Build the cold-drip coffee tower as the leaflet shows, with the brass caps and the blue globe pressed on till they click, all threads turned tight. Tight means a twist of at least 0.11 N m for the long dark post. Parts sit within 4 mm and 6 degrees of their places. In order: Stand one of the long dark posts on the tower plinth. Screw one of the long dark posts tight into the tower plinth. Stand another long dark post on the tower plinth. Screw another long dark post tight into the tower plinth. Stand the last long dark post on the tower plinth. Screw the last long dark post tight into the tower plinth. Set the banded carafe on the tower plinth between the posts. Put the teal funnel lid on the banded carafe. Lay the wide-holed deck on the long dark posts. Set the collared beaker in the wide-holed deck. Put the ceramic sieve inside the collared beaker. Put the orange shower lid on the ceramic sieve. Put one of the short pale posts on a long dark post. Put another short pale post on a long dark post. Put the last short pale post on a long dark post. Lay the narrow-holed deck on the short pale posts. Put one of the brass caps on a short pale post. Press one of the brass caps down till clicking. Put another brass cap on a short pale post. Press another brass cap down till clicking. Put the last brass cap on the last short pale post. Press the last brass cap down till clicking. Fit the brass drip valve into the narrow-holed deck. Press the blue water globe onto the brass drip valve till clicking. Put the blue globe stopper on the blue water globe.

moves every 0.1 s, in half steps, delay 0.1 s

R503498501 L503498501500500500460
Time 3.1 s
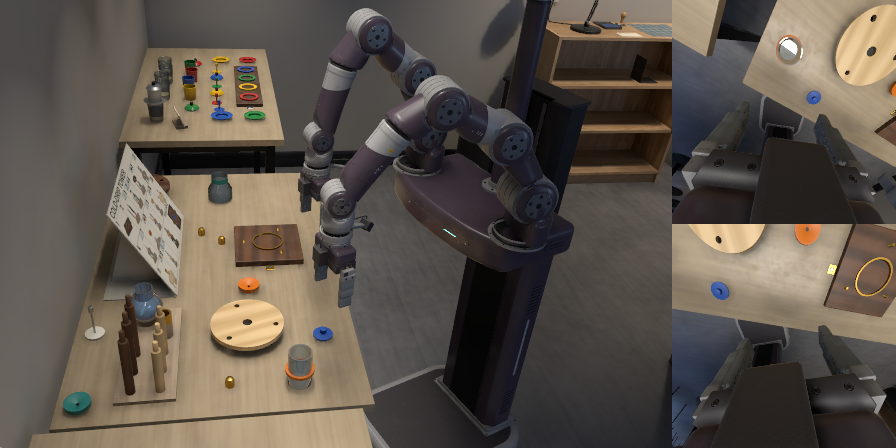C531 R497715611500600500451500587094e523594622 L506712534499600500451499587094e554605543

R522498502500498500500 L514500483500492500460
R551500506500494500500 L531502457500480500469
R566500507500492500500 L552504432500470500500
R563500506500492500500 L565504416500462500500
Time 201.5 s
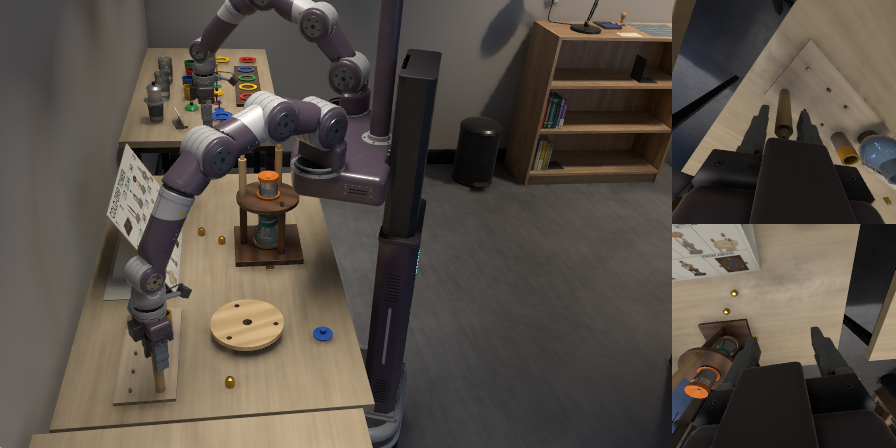C531 R410698721501600500478500598074e458593707 L412748512500600500438500578042e443636542

L503502501
hold
hold
hold
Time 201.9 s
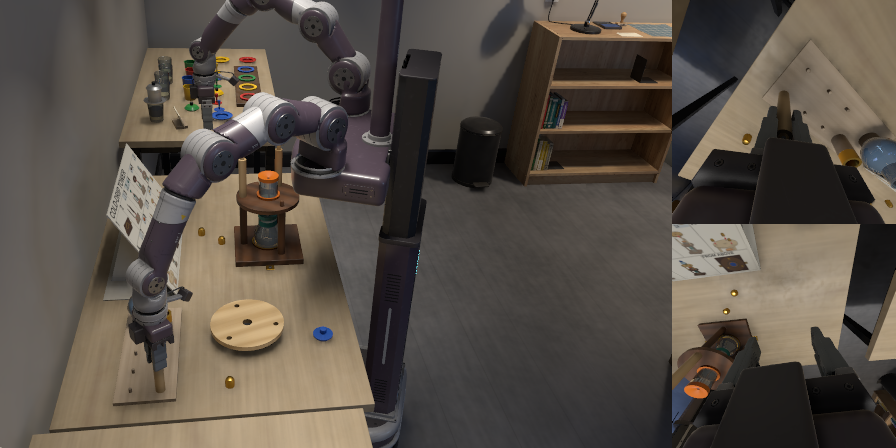C531 R410698721500600500478500598074e458593707 L412750513499600500438499578021e443637542

R503470501 L502474503
R503444501 L505450513500502500500
R504440503 L517440548
R505450504 L529442585
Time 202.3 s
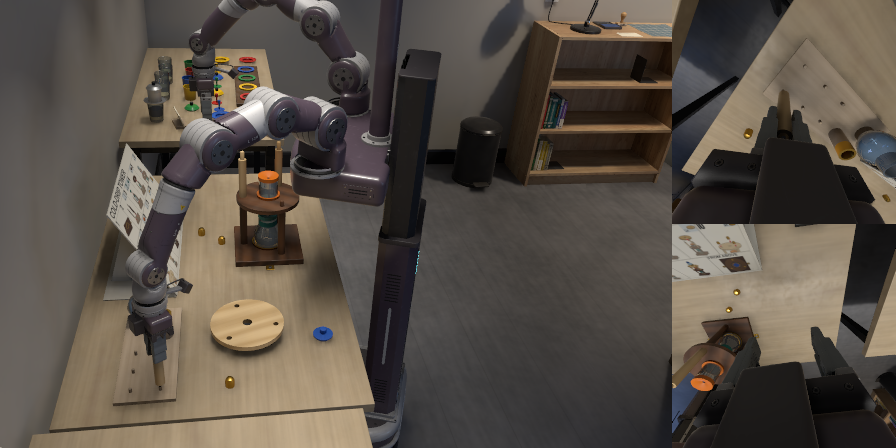C531 R410692721500600500478500598074e461590706 L412746514499600500438499578021e443632543

R503472505 L533446605
R501490502 L536452610502502499500
L536456610502504499500
L536458610
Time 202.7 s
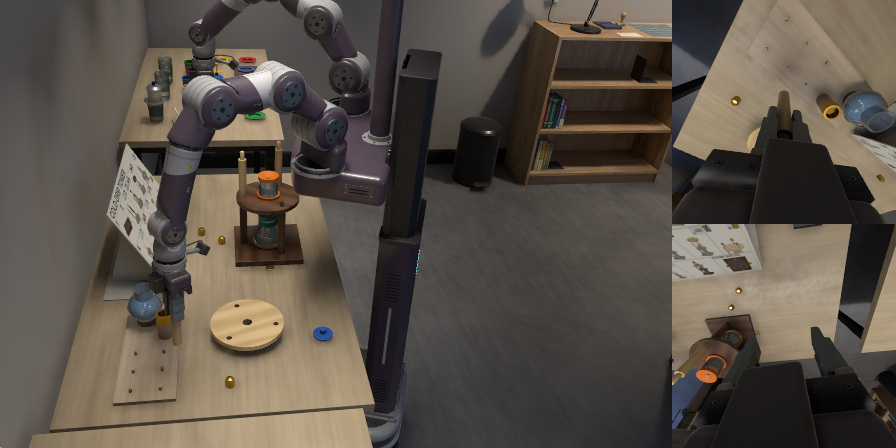C531 R410685721501600500478500598074e463586706 L419733537499600499439500579021e443614553

L536456610
R504500503 L538454609502502499500
L538456609
L536458610502502499500
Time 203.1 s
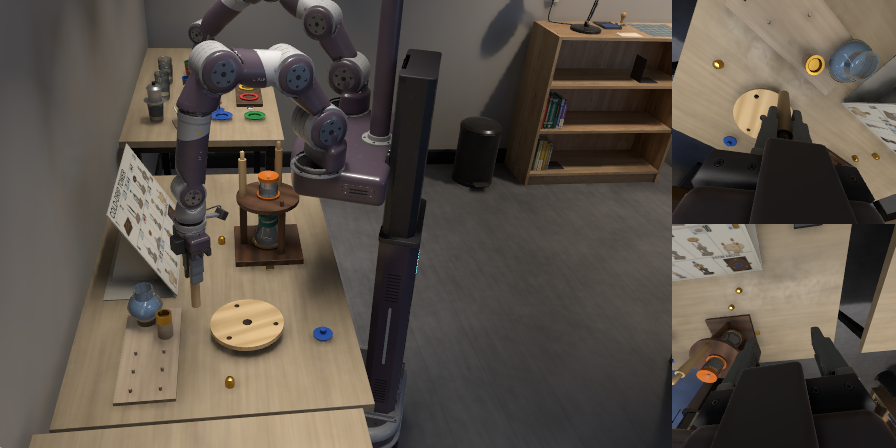C531 R410686721501600500478500598074e463586706 L427724560499600499440500580021e444601567

L535456609
L535456609502502499500
L535456609
L534458607501502497500e533460584
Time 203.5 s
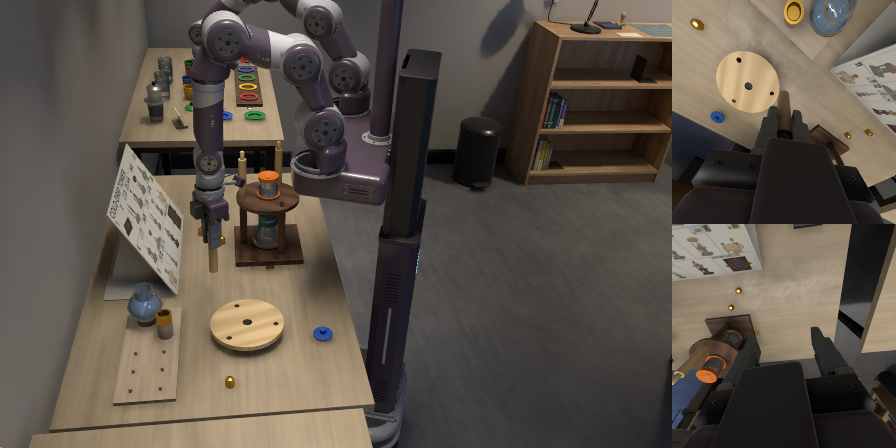C531 R410686721501600500478500598074e463586706 L434715584499600500441500581021e447590584

L534456607e547464584
L534456607500502500500e557464581
L536456606502502499500
R502498499 L536458606502502499500
